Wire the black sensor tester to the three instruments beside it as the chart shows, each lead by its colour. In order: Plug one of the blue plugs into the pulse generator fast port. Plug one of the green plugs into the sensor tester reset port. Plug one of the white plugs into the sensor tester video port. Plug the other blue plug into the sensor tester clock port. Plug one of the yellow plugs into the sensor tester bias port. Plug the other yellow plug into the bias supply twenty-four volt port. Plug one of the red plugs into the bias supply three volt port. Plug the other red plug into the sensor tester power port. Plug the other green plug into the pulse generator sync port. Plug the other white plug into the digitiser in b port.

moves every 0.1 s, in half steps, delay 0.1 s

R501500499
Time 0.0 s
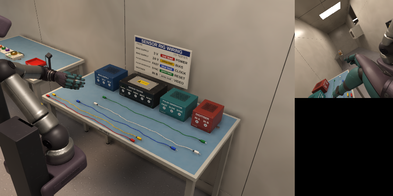C532 R415670564593525528534475409096t515488623i521606624m504606625r487607622l472604602e353628496

B502503500
B506509499
B512518498
R500500503 B519528497
B525537496
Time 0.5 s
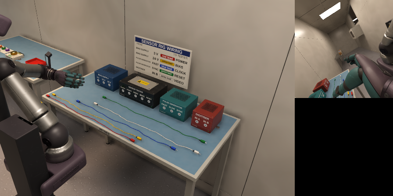C532 R413670569593525528534475409096t515488623i521606624m504606625r487607622l472604602e351628500

B530544495
B533549495
B536553495
B538555494
B539556494
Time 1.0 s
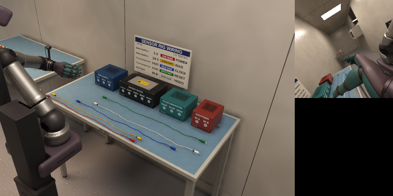C532 R403670597593525526532475409096t515488623i521606624m504606625r487607622l472604602e341628527

B539556494
B537554494
B534551495
B531546495
B527539496
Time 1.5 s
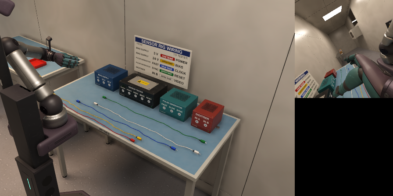C532 R393671629594525524530475408096t515488623i521606624m504606625r487607622l472604602e330628560

B521531497
B515522498
B509513498
hold
hold
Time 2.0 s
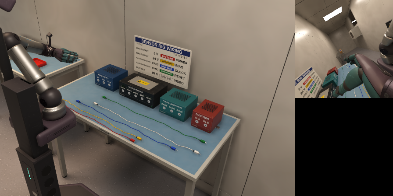C532 R389671643594525523529475408096t515488623i521606624m504606625r487607622l472604602e325628578

hold
hold
hold
hold
hold
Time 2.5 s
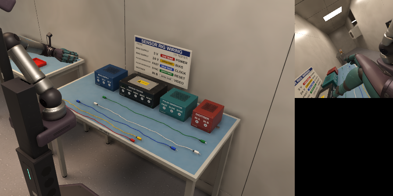C532 R389670643594525523529475408096t515488623i521606624m504606625r487607622l472604602e324628578

hold
Rm500497500
Ri498500500m500480498r500487501l500497502
Ri496500500m501453483r500460494l502476507
Ri495500500m502444459r502439468l506444494
Rm502460454r503449451l507439465
Ri498500500m501484467r502475452l504461454
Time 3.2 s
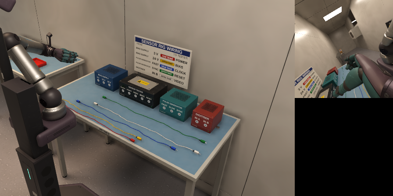C532 R389670643594525523529475408079t515488623i517606624m505559608r487565614l474577609e324628578

Rm501497486r501495474l502490464
Rl500501488
Rt500502501i500498501r500500498l501501495
R513500490t500512501i500489501r500500499
R528500480
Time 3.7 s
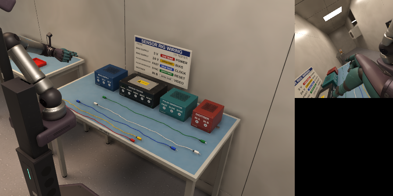C532 R389670643594525523529475408071t515488623i516605624m506544575r490540567l479539562e324628578

R531500477t500513501i499486501
R521498484i499487500
Rt500505499i500487500
Rt500509500i500490500
Rt500510500i500488500
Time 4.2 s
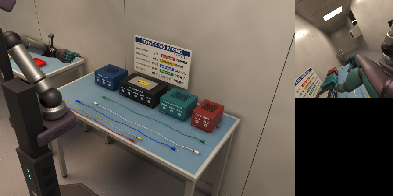C532 R393670640594525523529475408045t515504625i515583625m506544575r490540566l479539560e326626577

R503500497t500510500i500488500
Rt500508500i500489500
Rt500509500i500494500
R503498494t500509500i500497500
R504498493t500500499i500497499
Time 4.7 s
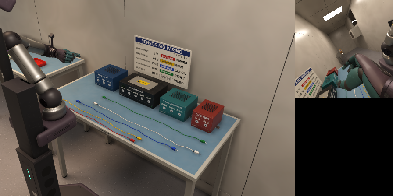C532 R394671640594525523529475408023t515517625i515568626m507543575r490540566l479539560e327626577

Rt501510498i502488497m500500498r500500498l500501498
Rt500505500i499500500m499500500r500501500l500500499
R501500499t501512498i501492498m500500499r500500499l500500499
Rt499501500i499506501m500500501r500500501l500500501
Rt499499500
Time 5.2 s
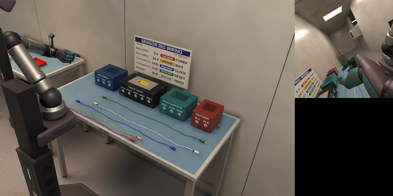C532 R394670639594525523529475408010t516528624i516562625m506543574r490540565l479539559e327626576

hold
R506500500
R510502501500502500500
R514504506499502501500
R520506508499504501500
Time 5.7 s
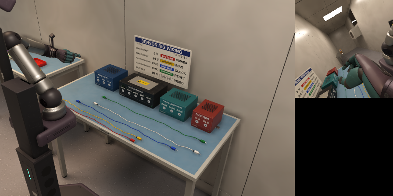C532 R394671640594525523529475408013t515527624i515566625m506544574r490540566l478539560e327626577

R526508511497504500500e507504527
R533510512496504501500e510504532
R540512514496504501500e514504537
R544514515497506503500e516506541
R550518515497508503500e520508545
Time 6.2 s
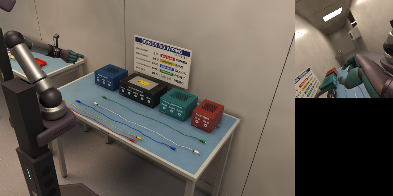C532 R400673642595526519526473407013t515527624i515566625m506544574r490540566l478539560e328627583

R557520517496508504500e524510549
R564524515493508504500e530510552
R571526516494508506500e536510555
R576530514494510506500e541510558
R585532511494512506500e547512560
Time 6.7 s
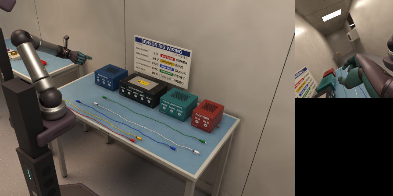C532 R412678646595529512521470407013t515527624i515566625m506544574r490540566l478539560e334629593

R592534506494512509500e554512559
R598538503493512510500e561512558
R602540496494512511500e568512556
R607544491494514511500e577512553
R612546484496514513500e584514549
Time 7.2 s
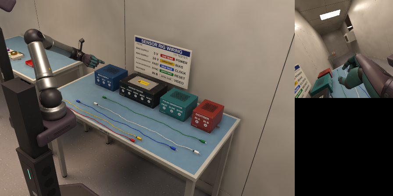C532 R430685648594534503515467407013t515527624i515566625m506544574r490540566l478539560e346632606

R616550476497514514500e591514545
R619552468499516516500e596514539
R621554459499516516500e602514533
R623556452500516517500e608516525
R623558444503516517500e612516515
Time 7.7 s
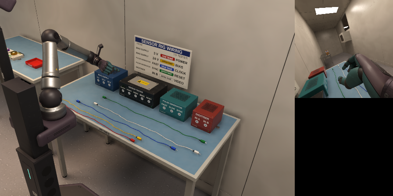C532 R455696643590543491507466406013t515527624i515566625m506544574r490540566l478539560e366635616

R621558434503518517500e615516506
R618558426506518517500e616516499
R617558418506518517500e617516489
R612558411509518517500e616518479
R607558406510518515500e614518469
